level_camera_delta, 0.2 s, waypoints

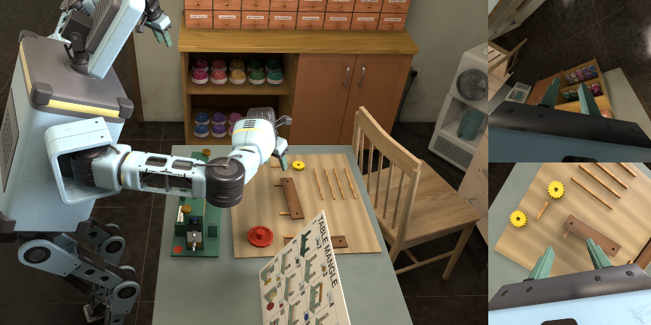R 136 998 1162, 28 94 17, 77 -11 -63, 62. L -268 815 1628, 22 94 27, -77 0 64, 37. Base. Camera 1128, 2 65 76, 100 -4 0

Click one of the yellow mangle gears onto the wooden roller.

R535515546509513496500 L500500500 B500500500
